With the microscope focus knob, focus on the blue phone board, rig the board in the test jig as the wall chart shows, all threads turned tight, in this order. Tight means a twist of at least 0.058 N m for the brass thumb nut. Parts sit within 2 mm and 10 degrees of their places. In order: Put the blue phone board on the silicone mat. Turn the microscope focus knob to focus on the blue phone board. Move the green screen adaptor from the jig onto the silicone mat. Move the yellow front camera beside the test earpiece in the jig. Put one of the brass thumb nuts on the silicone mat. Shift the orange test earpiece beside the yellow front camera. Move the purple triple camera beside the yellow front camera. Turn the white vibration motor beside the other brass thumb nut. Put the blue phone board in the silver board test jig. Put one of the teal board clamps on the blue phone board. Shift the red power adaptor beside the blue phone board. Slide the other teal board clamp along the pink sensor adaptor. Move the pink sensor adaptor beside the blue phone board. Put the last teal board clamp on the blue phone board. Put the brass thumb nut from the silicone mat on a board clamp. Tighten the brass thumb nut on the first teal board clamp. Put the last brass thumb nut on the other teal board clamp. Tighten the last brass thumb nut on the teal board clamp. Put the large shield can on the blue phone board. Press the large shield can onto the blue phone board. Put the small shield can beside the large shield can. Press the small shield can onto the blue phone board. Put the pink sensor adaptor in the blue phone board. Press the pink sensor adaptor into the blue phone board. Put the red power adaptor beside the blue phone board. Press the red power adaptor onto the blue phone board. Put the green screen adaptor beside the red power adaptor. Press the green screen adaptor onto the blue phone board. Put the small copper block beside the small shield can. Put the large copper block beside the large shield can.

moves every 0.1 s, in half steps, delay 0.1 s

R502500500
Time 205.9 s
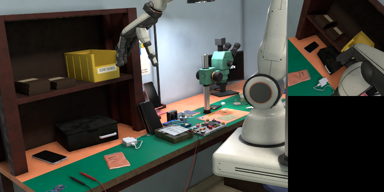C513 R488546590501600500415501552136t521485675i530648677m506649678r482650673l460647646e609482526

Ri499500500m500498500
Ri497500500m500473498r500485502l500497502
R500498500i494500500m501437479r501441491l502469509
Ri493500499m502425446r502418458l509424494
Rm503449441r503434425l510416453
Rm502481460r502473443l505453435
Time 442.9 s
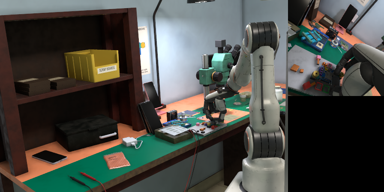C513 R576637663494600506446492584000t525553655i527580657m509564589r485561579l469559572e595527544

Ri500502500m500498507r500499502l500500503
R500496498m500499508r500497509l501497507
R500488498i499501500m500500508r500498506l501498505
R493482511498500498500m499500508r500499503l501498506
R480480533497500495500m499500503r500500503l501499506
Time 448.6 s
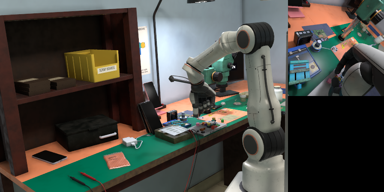C513 R556630660497600495547506588002t524549655i526584657m508562606r486557593l469555584e590527544

hold
hold
hold
hold
R502500498
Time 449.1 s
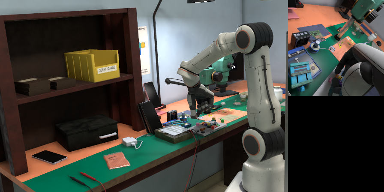C513 R555630660499600498551502586002t524549655i526584657m508562606r486557593l469555584e589527545

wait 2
R500512498
R500524498
R500530498
R500524500
R500518500
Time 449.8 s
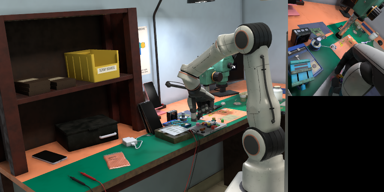C513 R555635659499600498551502586002t524549655i526584657m508562606r486557593l469555584e588527546

R500510500
R500504498
hold
hold
hold
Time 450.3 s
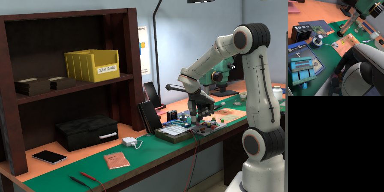C513 R555637659499600498551502586002t524549655i526584657m508562606r486557593l469555584e588528547

hold
Rt500503500i501497500
Rt500505500i501495500m499500500
Rt500505500i501495500
Rt500504500i500495500
Rt500501498i500497498m500500499
Rt501505496i501494496m501500496r500501497l501501497
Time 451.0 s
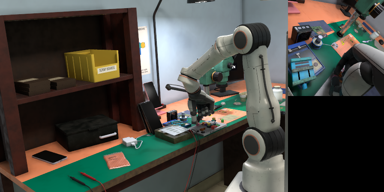C513 R555637659499600498551502586000t524553656i526581658m508562606r486557593l469555584e588528547

Rt502508495i501492494m501500495r500500496l501501496
Rm501500495r500500496
R500496500t502510496i501491496m500500496r500500496l501501496
R500488500m500500496r500500496
R500480500m500500496r500501496l500501497
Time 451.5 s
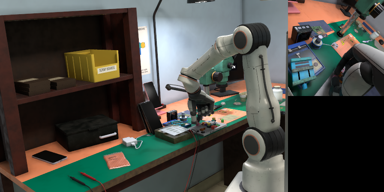C513 R555637659499600498551502586000t524552655i526580657m509562598r486557588l470557579e588528547

R500478498t501510495m500500496r500501496l500501497
R504478501500502500500m500500496r500501496l500501497
R513478507500510500500m500500496r500501496l500501497
R523478515500520500500m500501496l500501497
R532486523500528500500r499502498
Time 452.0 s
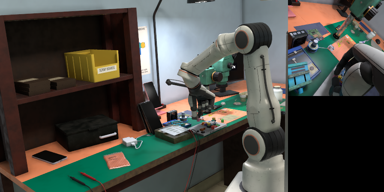C513 R557631661499600498556502583000t524552655i526580657m509562592r486559581l469559574e588527546

R535496526500532500500
R534502524498530500500
R526502520500524498500
R516500512500514498500
R505500503
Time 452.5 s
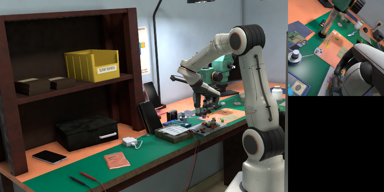C513 R565630667498600499575502566000t524552655i526580657m509563590r486560580l469559572e586529553

hold
hold
R500512500498500502500
R500526500495500505500
R502528500
R502518498
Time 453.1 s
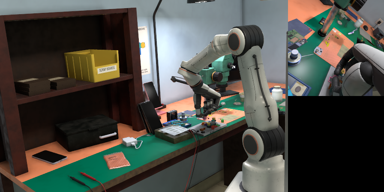C513 R565633667497600496576505565000t524552655i526580657m509563590r486560580l469559572e585529556

R500510498
R500506498
hold
R500500500
hold
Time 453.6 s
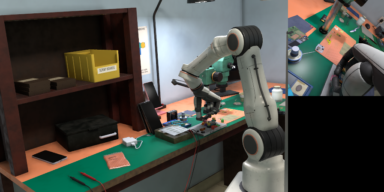C513 R565637667496600496575505565000t524552655i526580657m509563590r486560580l469559572e584530557

hold
R500500498
hold
hold
hold
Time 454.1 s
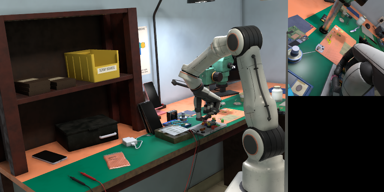C513 R565637667496600496576505565000t524552655i526580657m509563590r486560580l469559572e584530557

Rt501505498i501496498
Rt500500499i500499500
Rt500499500i500501500
Rt500498500i500502500
Rt500497500i500503500
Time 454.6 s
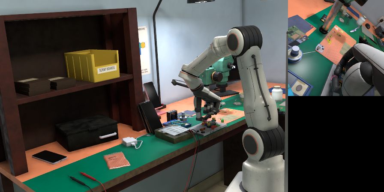C513 R565637667496600496576505565000t524551655i526580657m509563590r486560580l469559572e584530557

Ri499504500m500499507r500499502l501497504
Rm500499508r500498509l501496505
Rt501500500m500500509r500499507l500499506
R500496500i500500499m500500508r500499504l500499504
R500488498m500500507r500500503
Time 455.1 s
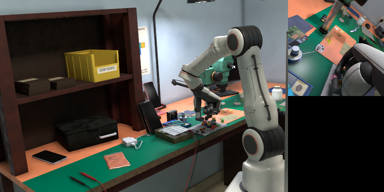C513 R565637667496600496576505565004t524549655i525585657m509562599r486558588l469556579e584530557

R507480495502506500500m500500503r500500503l501500502
R518474492503516497500m500500502r500500503l501500502
R529478488504526493500r500500503l501500502
R534488485506534491500l501500503
R536498485504536491500r500499502
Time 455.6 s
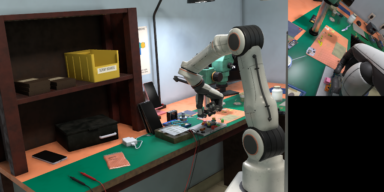C513 R570632665499600499584501554003t524549655i526585657m509561605r486558592l470556582e585529555

R531504489502532490500
R522504493502522492500l500500501
R511502496
hold
hold
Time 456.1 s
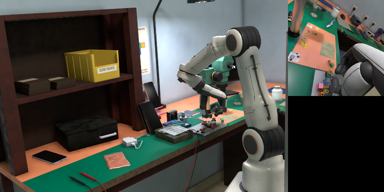C513 R576632664504600502593495536003t524549655i526585657m509562605r486557594l470556584e584530558

hold
Rt500494500i499505500
Rt500493500i499507500
hold
hold
hold
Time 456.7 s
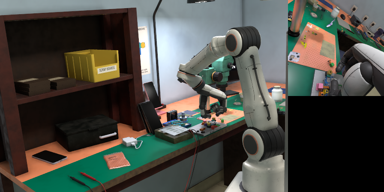C513 R576632663505600501593495536013t524542655i525592657m509562605r486557594l470556585e583530558

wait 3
R500506498
R500518498
R498524498
R498518500
R500512500
R500510498
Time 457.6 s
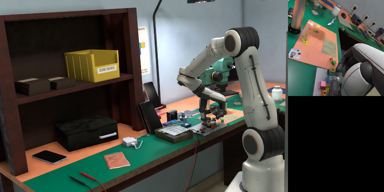C513 R576637663505600501593495536013t524542655i525592657m509562605r486557594l470556585e583531560

R499514496
R499518496
R501522496t500497502
R501522496
R501522494t501495505
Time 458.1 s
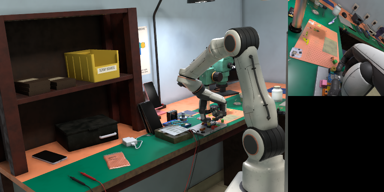C513 R575638663504600502593496536011t524545651i525592657m509562605r486557594l470556585e583531560

hold
R503520497t501494507
Rt500492507
Rt500492508
Rt501491508
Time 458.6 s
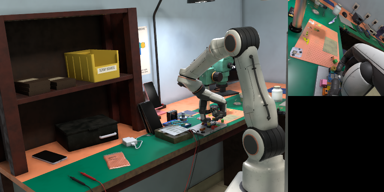C513 R575638663503600502593496536011t524545651i525592657m509562605r486557594l470556585e583531560

hold
R503518497t500500504i500495500
R504510499t500501502
R504504501t500502502i501495500
R506498501t500502501i501496500
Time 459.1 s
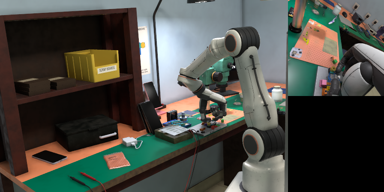C513 R575637663503600502593497536009t524545653i525588657m509562605r486557594l470556585e583531559

R506490501t500503501
R502482500t500503500
R500478500t500501499i500497499
R500480500t501504498i501494497m500500497r500501497l501500497
R497478487500508500500t501507497i501492496m500499495r500500496l501501496
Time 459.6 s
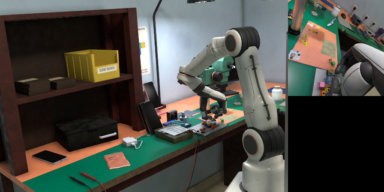C513 R576634663505600501593495536003t524548654i526584657m509562605r486557594l470556585e583531559

R492476461500520500500t500500501i499502501m500500501r500500501l500500501
R487482440500530500500
R482492424500540500500
R480500424498540500500
R482504433498536500500
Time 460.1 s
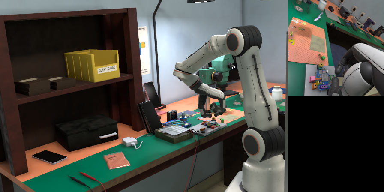C513 R573630652505600501599495515002t525550654i525583657m509562605r486557594l469556584e583530555

R490506453498526500500
R497504477
hold
hold
hold
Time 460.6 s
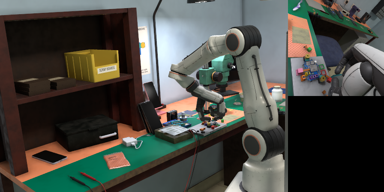C513 R571630642506600500600494497002t525549654i525584657m509562605r486557594l469556585e583529554

R500512500
R500526500
R500530500
R502526498
R502518498
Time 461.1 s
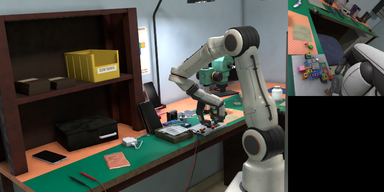C513 R571635642506600500600494497002t525549654i525584657m509562605r486557594l469556585e581530556

R500510500
hold
hold
hold
Rt500505500i501495500
hold
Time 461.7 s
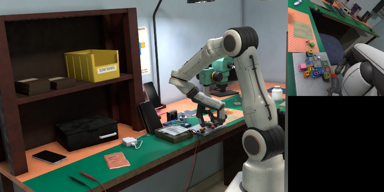C513 R571638642505600500600495497002t525549654i525584657m509562605r486557594l469556585e581530557

Rt500505500i501495500
Rt500500499i500498499
Rt501504497i501495497m500500497r500500497l501500498
Rt501507496i501492495m500499495r500500496l501501496
R500494498t501509496r500500496
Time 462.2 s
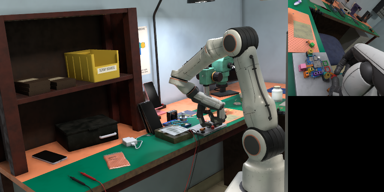C513 R571638642505600500600495497000t524552655i526580657m509562604r486557593l470556584e581530557

R500484498t501510496i501491496m500500495r500500496l501501496
R500478500m500500495r500500496l501501497
R500476500m500500496r500501496l501501497
R503476503500490500500i502491495m500500496r500501496l500501497
R507476508500476500500m500500496r500501496l500501497
